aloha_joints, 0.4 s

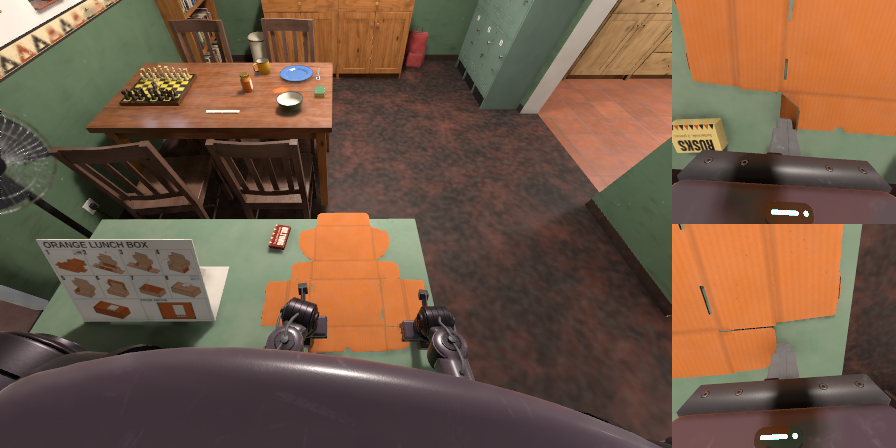R joints -23 4 -5 92 -2 -69 0, 302 -208 12, 0 -1 -100, 14 -99 1, 0. L joints -26 10 -30 105 22 -77 17, 258 107 69, 0 0 -100, 13 -99 0, 0. Torso joints 931. Base. Camera 123 9 850, 56 7 -82, 13 -99 0
[-0.453, 0.174, -0.528, 1.827, 0.391, -1.336, 0.302, 0.00, -0.394, 0.064, -0.094, 1.608, -0.040, -1.209, 0.009, 0.00, 0.931, 0.000, 0.000, 0.000]

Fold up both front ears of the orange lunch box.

[-0.375, 0.085, -0.561, 1.607, 0.375, -1.220, 0.333, 0.01, -0.393, 0.057, -0.092, 1.603, -0.045, -1.208, 0.008, 0.00, 0.931, 0.000, 0.000, 0.000]
